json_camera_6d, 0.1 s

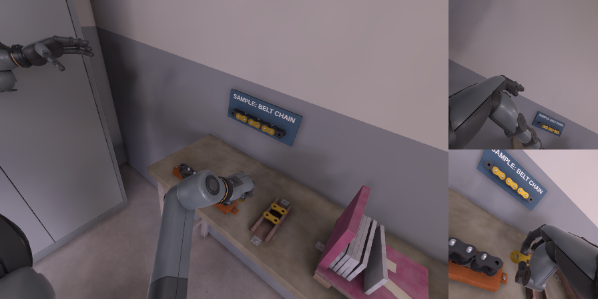R 45 142 637, 14 64 76, 76 -56 33, 6, tips 17 29 108, 25 59 109, 6 45 64, -13 42 57. L -476 -296 652, 93 36 -1, -32 81 -49, 96, tips 17 13 122, 29 -106 123, 6 -107 125, -18 -107 121. Base. Camera 568, 10 -80 -60
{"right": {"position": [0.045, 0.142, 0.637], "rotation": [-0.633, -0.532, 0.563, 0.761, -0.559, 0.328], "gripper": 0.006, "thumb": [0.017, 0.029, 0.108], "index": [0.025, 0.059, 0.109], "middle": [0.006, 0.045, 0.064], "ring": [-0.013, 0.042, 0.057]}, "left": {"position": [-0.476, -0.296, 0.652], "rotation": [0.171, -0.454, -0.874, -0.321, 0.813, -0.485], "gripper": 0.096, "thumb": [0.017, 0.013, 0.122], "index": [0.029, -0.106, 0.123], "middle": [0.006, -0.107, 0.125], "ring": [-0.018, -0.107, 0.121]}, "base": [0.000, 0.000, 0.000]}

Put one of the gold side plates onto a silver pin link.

{"right": {"position": [0.017, 0.129, 0.657], "rotation": [-0.632, -0.526, 0.569, 0.774, -0.468, 0.426], "gripper": 0.000, "thumb": [0.018, 0.035, 0.105], "index": [0.025, 0.053, 0.106], "middle": [0.006, 0.045, 0.063], "ring": [-0.013, 0.042, 0.057]}, "left": {"position": [-0.475, -0.296, 0.653], "rotation": [0.171, -0.455, -0.874, -0.321, 0.813, -0.486], "gripper": 0.096, "thumb": [0.017, 0.013, 0.122], "index": [0.029, -0.106, 0.124], "middle": [0.006, -0.107, 0.125], "ring": [-0.018, -0.107, 0.121]}, "base": [0.000, 0.000, 0.000]}
